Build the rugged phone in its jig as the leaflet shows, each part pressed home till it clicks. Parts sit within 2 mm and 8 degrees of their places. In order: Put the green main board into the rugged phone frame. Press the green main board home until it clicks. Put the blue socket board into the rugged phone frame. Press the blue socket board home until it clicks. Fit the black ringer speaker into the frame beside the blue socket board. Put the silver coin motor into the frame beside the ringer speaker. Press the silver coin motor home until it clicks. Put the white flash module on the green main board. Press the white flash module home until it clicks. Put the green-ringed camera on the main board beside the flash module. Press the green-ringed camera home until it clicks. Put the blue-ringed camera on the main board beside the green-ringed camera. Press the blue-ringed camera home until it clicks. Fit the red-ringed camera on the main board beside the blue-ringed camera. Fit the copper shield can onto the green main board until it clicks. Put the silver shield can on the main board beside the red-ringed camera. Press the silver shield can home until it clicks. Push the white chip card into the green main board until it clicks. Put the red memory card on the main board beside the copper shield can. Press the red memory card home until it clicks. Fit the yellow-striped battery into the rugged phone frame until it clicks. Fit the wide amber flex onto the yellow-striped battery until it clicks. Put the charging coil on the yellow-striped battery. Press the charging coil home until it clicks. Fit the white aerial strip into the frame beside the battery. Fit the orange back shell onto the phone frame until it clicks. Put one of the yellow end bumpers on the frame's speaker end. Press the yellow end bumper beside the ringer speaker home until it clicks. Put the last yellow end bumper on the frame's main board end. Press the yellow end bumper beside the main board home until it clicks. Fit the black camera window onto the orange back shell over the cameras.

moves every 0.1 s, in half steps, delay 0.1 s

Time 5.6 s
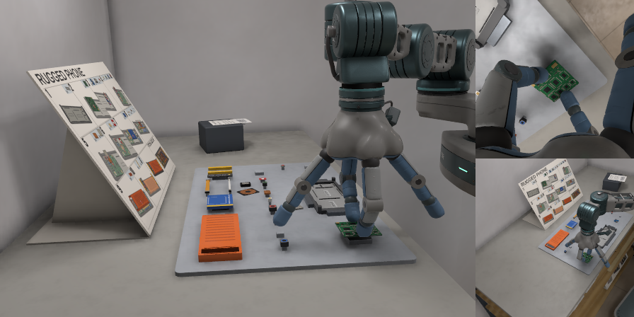C514 R544563396500600500503500400032t500475657i612500648m500525657r388500648e578507455

R500482564i496500502r504500502
R497486597
R494492618
R495500624
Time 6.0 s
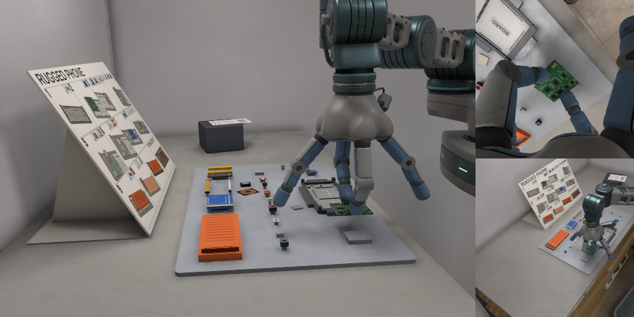C514 R543559409499600500503500400032t500475657i608500650m500525657r392500650e582504464

R498510605
R499514574
R500512540
hold
